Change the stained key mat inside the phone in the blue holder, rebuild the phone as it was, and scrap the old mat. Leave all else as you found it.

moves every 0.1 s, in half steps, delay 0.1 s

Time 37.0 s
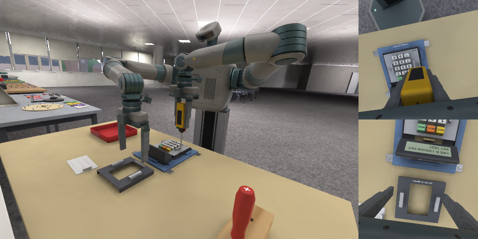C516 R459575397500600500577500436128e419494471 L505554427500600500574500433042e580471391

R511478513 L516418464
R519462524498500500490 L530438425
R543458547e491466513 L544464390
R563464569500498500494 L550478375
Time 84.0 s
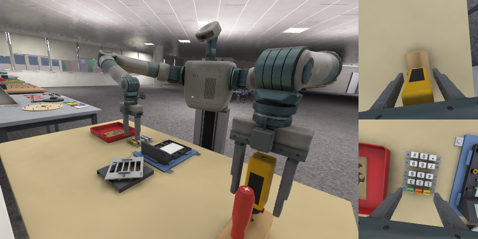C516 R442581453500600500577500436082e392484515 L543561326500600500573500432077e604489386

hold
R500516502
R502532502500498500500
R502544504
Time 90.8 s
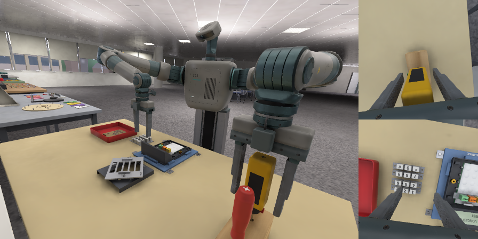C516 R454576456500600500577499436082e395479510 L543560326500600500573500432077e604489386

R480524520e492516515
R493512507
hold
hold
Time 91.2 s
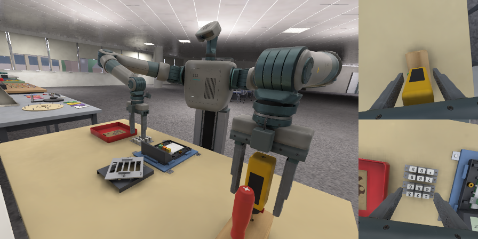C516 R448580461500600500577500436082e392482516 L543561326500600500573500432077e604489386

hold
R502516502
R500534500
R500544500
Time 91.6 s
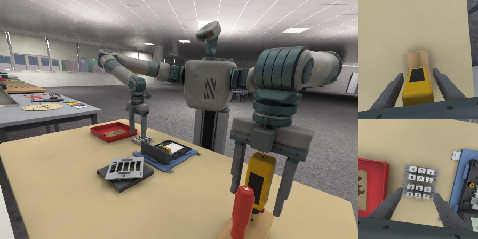C516 R448582461500600500577500436082e392483516 L543560326500600500573500432077e604489386

R500540500
R502526502
hold
R502504502
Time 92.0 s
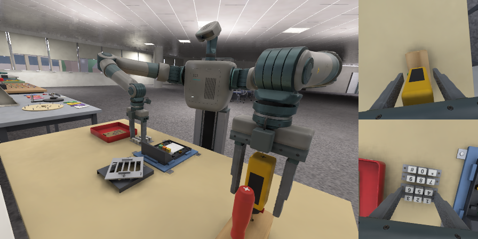C516 R448588460500600500577500436082e392487514 L543561326500600500573500432077e604489386

hold
hold
R500498502500502500460
R500498502500502500460
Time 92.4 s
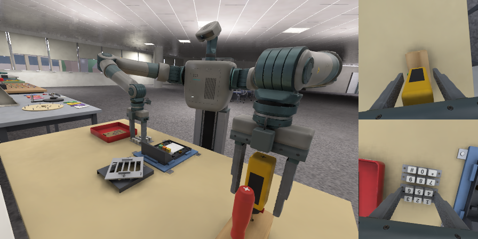C516 R448589460500600500577500436082e392488514 L543560326500600500573500432077e604489386

R500498502500500500460
R502498502500500500490
R502498502500500500490
R502498502500500500490
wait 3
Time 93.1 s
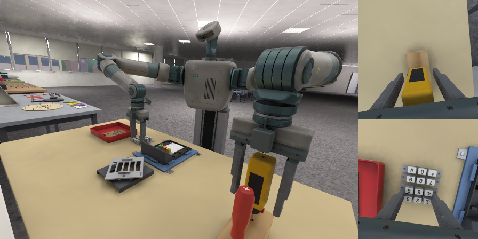C516 R448589460500600500577500436067e392488514 L543560326500600500573500432077e604489386

hold
R500476500
R506454499
R532440481e517460472
R566442465e533458433
R592452446e551466397
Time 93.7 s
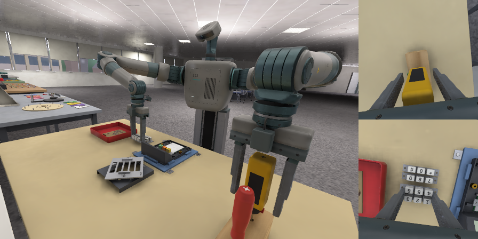C516 R449583460500600500577500436067e392484514 L543560326500600500573500432077e604489386

R605462439e560470388
R611470438
R613476438
R613478438
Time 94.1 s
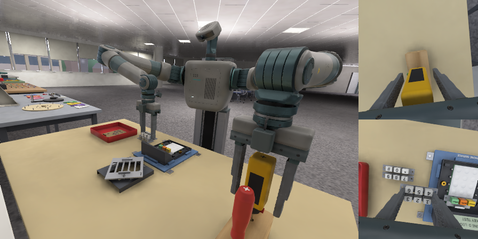C516 R466576450499600501577501436067e402478496 L543561326500600500573500432077e604489386

R611484438e579494400
R603496443e580500408
R588510449e573510421
R558528468e546526447
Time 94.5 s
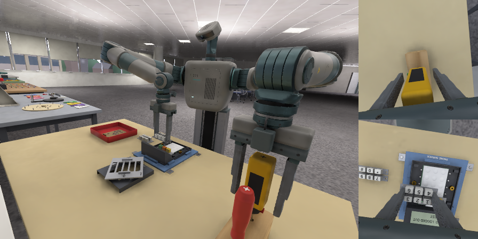C516 R485573439500600501577501436067e416476478 L543560326500600500573500432077e604489386

R530536485e526530469
R508530499498498498500
R500516502
hold
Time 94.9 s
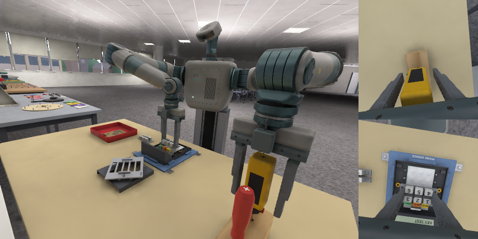C516 R492579434500600501577500436067e422480471 L543561326500600500573500432077e604489386

hold
hold
hold
R498500502
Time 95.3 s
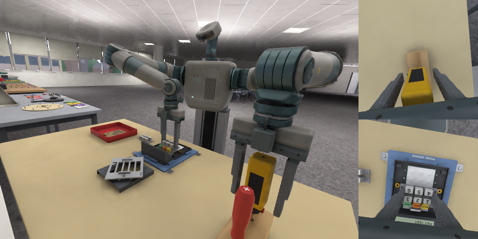C516 R492579434500600500577500437067e422481471 L543561326500600500573500432077e604489386

R498504502
R498512502
R500518502
R500518502
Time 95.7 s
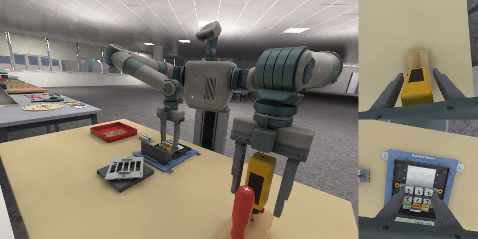C516 R492581434500600500577500437067e422481471 L543561326500600500573500432077e604489386

R500514502
R502506504
R502502504
hold
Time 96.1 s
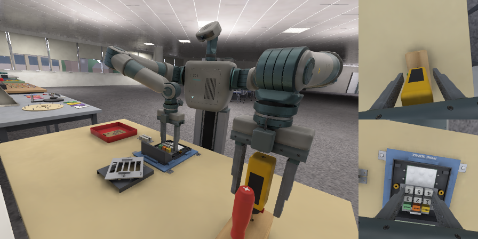C516 R492583434500600500577500437067e422483470 L543561326500600500573500432077e604489386

hold
R500498504500500500515
hold
hold
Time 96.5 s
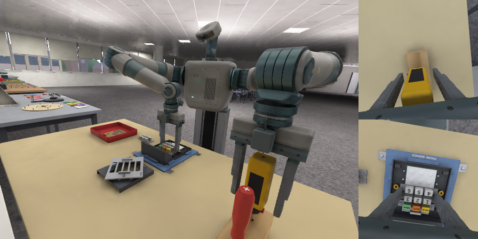C516 R492583434500600500577500437082e422483470 L543561326500600500573500432077e604489386

hold
R500496502
R500478502
R498456504
R486438517
R468436533
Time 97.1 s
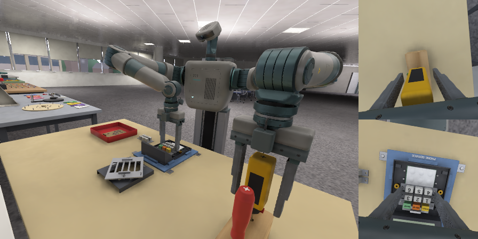C516 R492580434500600500577500437082e422482471 L543561326500600500573500432077e604489386

R446454556e447466563
R426476574e433480579
R412498587e424496592
R408508591e421510600
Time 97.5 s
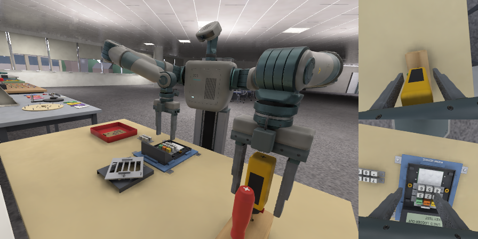C516 R485572442500600500577500437082e414475480 L543561326500600500573500432077e604489386

R407514593e424512606
R409514593
R412520591
R418524586
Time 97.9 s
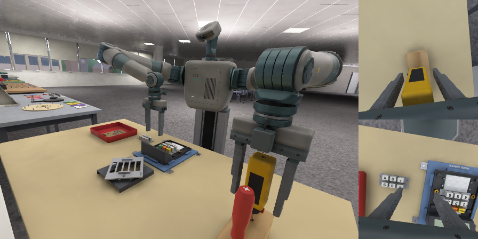C516 R469574457501600500577499437082e401477499 L543561326500600500573500432077e604489386

R437530566
R459532544
R480524522
R493512509500502502500
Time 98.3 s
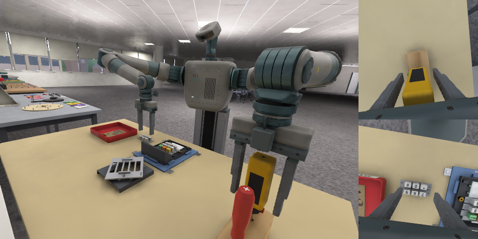C516 R457579469501600500577499437082e392482515 L543560326500600500573500432077e604489386

hold
hold
hold
hold
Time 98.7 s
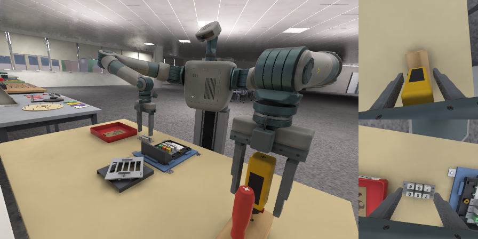C516 R456580470500600500577500436082e391483517 L543561326500600500573500432077e603489386

hold
R500500500
hold
R500500500
hold
R502498500
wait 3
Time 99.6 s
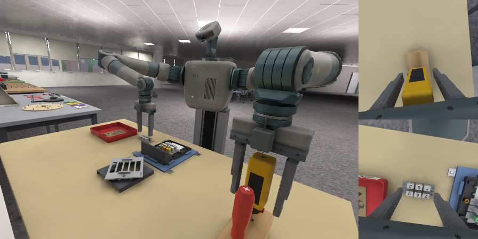C516 R456581470500600500577500436082e392483516 L543560326500600500573500432077e604489386

R502516502e501506492
R502532502e504516484
R502544502
R502542502
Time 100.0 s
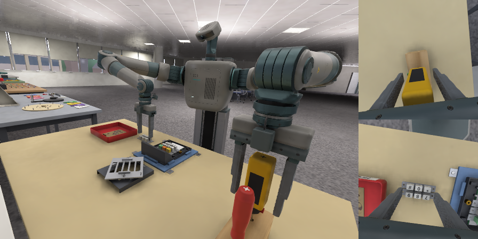C516 R456584470500600500577500436082e392484515 L543560326500600500573500432077e604489386

R502528502
hold
hold
hold
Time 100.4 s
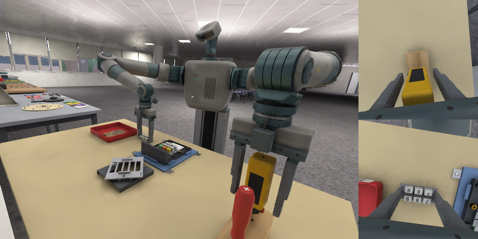C516 R456589470500600500577500436082e392488514 L543561326500600500573500432077e604489386

R500498502500500500460
R500500502500500500460
R500500502500500500460
R502498502500500500490
R502498502500500500490
R502498502500500500490
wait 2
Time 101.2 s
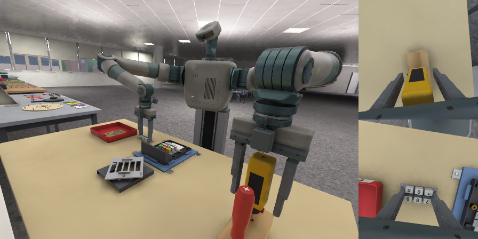C516 R456589470500600500577500436067e392488514 L543560326500600500573500432077e604489386

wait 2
R502476500
R506450497
R526422485
R549412471e531436453
R577424454e549440415
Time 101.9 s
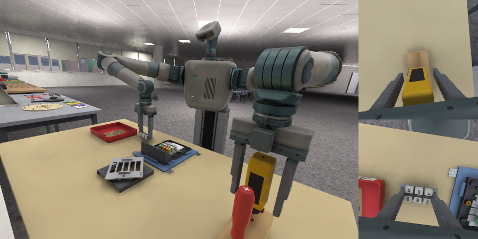C516 R457582469500600500577500436067e392484514 L543560326500600500573500432077e604489386

R597446442e566450389
R610470435
R614486432
R616496430
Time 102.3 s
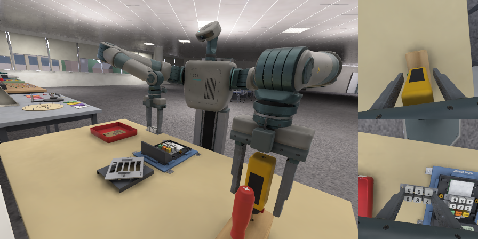C516 R472572460499600500577501436067e402474497 L543561326500600500573500432077e603489386

R614502432498498498500e591504387
R608514435e587512399
R595524444e580520414
R564540465e555532440
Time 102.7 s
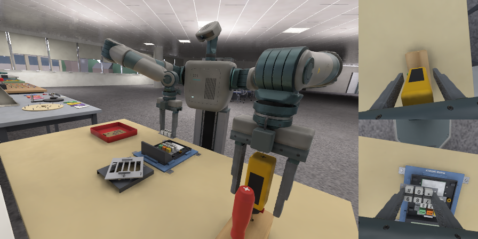C516 R491572448500600500577501436067e418474477 L543561326500600500573500432077e604489386

R532544483e528538465
R506534497
hold
hold
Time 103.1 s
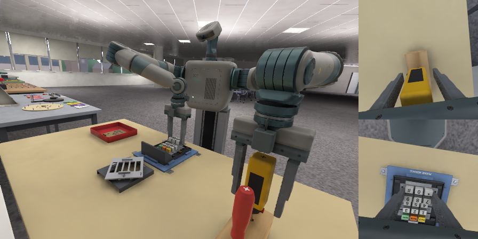C516 R499579443500600500577500436067e425479468 L543561326500600500573500432077e604488386

hold
hold
hold
hold
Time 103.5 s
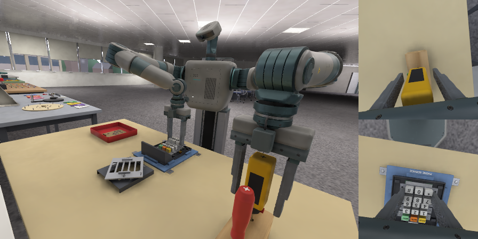C516 R499579443500600500577500437067e425480469 L543561326500600500573500432077e604489386

R497498506
hold
hold
hold
R500502502
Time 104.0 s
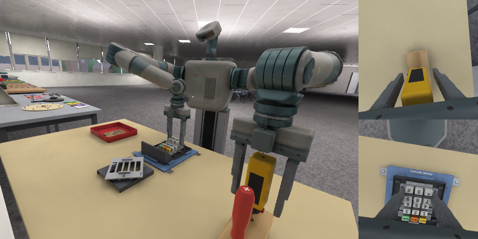C516 R499579443500600500577500437067e425480469 L543561326500600500573500432077e604489386

R498504502
R498512502
R498518504
R500518504
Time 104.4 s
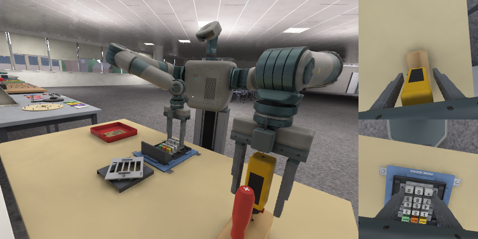C516 R499581443500600500577500437067e425480469 L543561326500600500573500432077e604489386

R500514502
R502506502
hold
R502500504500500500500
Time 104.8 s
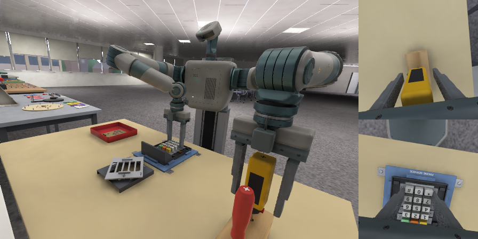C516 R499583443500600500577500436067e425483468 L543561326500600500573500432077e604489386

hold
hold
R500500504500500500515 L500510502500498500500
L500522500
L505524494
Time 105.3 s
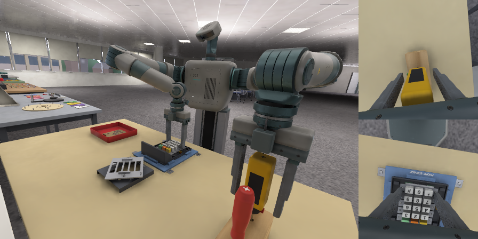C516 R499583443500600500577500436082e425483468 L543561326500600500574500432077e604489386

R500494502 L511516489
R500476502 L518506486
R498452500 L519500488
R487430489500508500500 L515496492
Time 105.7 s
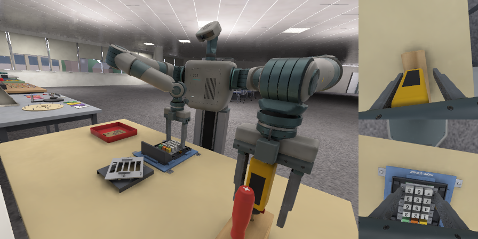C516 R499581443500600500577500436082e425482468 L544565323500600501574500433077e603491386

R471420471500516500509e485448529 L508496497
R448432444500524500500e476460534 L493492509
R428452424500530500505e475480529 L480488520
R415474410500534500500e473504523 L478480522
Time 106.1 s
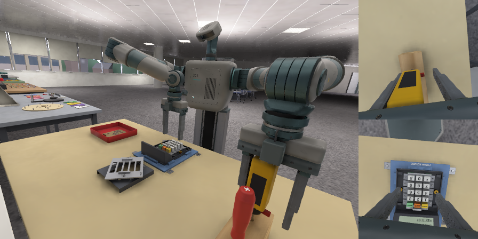C516 R494570437500600500571500429097e423474472 L546564323500600500574500433077e603491386

R412488406500534500506e480514514 L482476518
R412496404500534500500e489516505 L491480513
R412498402500534500505
R412498402498534502500
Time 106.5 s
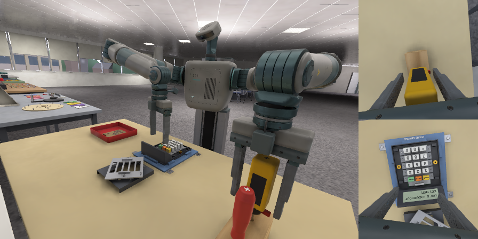C516 R479567420500600501555500417108e419475475 L543561326500600500574500433077e603490386

R410500402498534502500
R410500404498532502500
R412502404498532502500
R414510404498532502500
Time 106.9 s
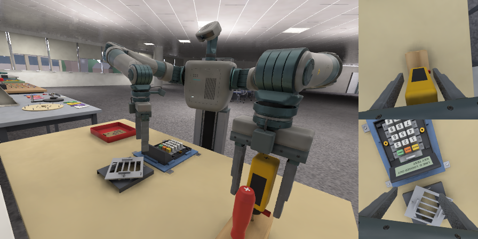C516 R464568403501600501538501407107e419478474 L543561326500600500574500433077e603489386

R419518411498532502500
R439532433498526502500e532538463
R460536457498518502500
R482530482498510502500
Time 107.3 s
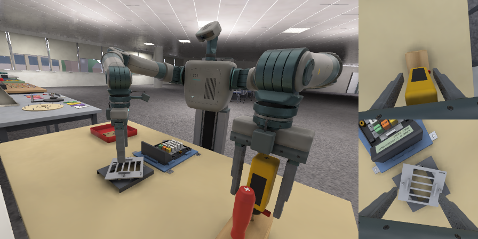C516 R451571389501600501521501402107e423485469 L543561325500600500574500433077e603489386

hold
hold
hold
hold
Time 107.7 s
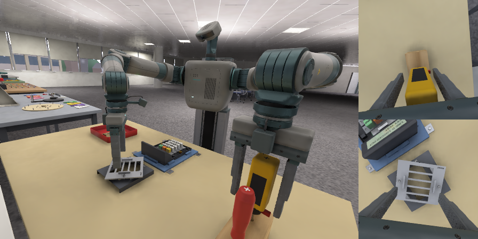C516 R449574388500600501518500402107e425487467 L543561326500600500574500433077e604489386

R500516502 L498498502500500500460
R500532502 L498498504500500500460
R500544502 L500498504500500500460
R500540502 L500498504500500500490
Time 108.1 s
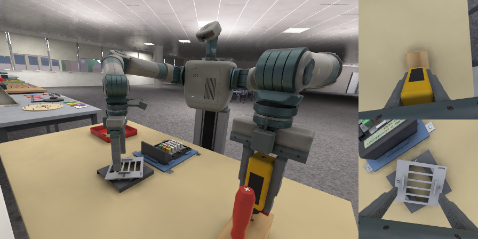C516 R449578388500600501518500402107e425488467 L543561326500600500574500433042e603489386

R500526502 L500498504500500500490
L500498504500500500490
hold
hold
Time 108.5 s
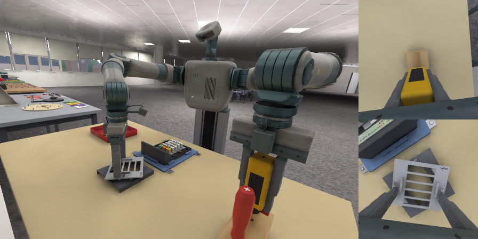C516 R449582387500600500518500402107e425492466 L543561326500600500574500433042e603489386

R500498504498500500460
R500498504498500500460
R500498504500500500460
R500498502500500500490
R500498502500500500490
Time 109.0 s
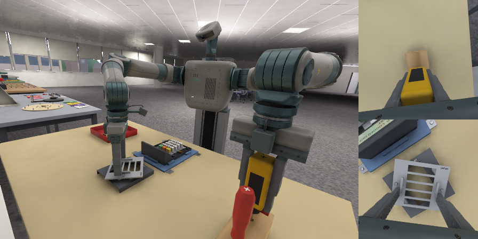C516 R449582388500600500518500402095e425491467 L543561326500600500574500433042e603489386

R500498502500500500490
hold
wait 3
R500478504
R501456506500498500500
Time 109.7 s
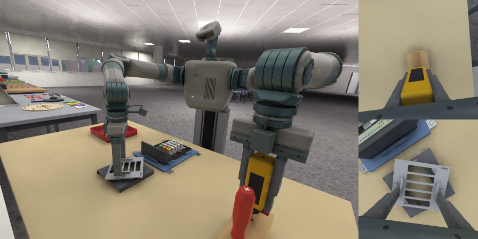C516 R450582387500600500518500402095e425492466 L543561326500600500574500433042e603489386

R516430522498488500500
R534422542500476500500
R557434567500466500500
R575454585502462500500e481456528
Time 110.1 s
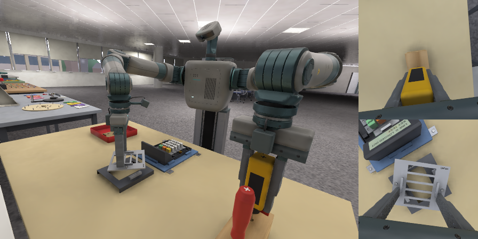C516 R452573390500600499524499403095e423486469 L543561326500600500574500433042e603489386

R584476598502460498500e483464524
R587488602502460498500e486474521
R589496602502460498500e491486513
R591500602502460498500e495490508
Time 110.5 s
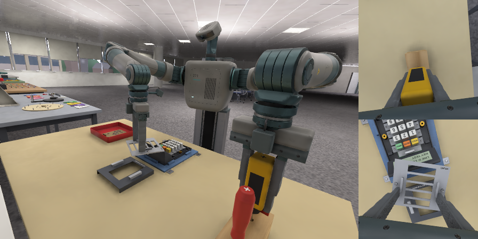C516 R465567405499600499545500411095e419478474 L543561326500600500574500433042e603489386

R591502602502460498500e502488502
R589506602502460498500
R586518598502460498500
R577532589502462500500
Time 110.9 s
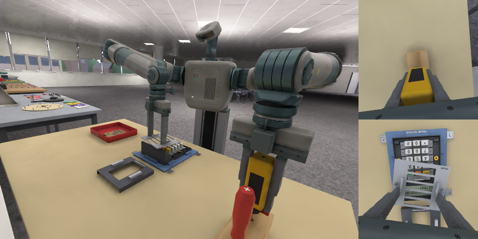C516 R480568421500600499565500424095e419475475 L543561326500600500574500433042e603489386

R552546562502474500500
R527550533
R507536511500496498500
R502520504
